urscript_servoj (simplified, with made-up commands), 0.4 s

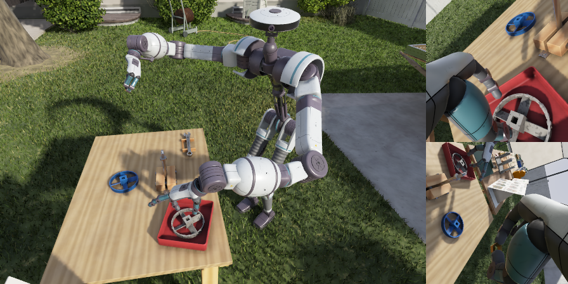R joints 102 66 -62 103 93 -56 -49, 779 -328 1242, 57 -9 -82, 28 96 9, 5, tips 24 39 133, 28 72 136, 9 56 78. L joints 75 39 -37 77 74 -75 -30, 854 285 977, 0 0 -100, -66 75 0, 102, tips 23 -17 153, 30 -88 154, 6 -189 126. Torso joints 491. Base. Camera 1174 859 1786, -51 -63 -59, -78 62 1
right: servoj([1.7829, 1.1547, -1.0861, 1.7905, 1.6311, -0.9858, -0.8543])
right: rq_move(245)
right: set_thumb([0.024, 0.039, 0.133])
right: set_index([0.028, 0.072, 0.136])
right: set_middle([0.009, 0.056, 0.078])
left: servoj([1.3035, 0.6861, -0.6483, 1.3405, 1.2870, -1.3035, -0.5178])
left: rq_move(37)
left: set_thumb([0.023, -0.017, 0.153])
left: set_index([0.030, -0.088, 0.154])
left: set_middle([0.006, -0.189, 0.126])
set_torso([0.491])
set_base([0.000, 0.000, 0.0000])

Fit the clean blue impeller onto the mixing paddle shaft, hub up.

right: rq_move(255)
right: set_thumb([0.025, 0.048, 0.129])
right: set_index([0.028, 0.063, 0.131])
left: servoj([1.3228, 0.6844, -0.6481, 1.3600, 1.2742, -1.3127, -0.4579])
left: rq_move(169)
left: set_thumb([0.021, -0.021, 0.153])
left: set_index([0.023, -0.095, 0.155])
left: set_middle([0.008, -0.061, 0.115])
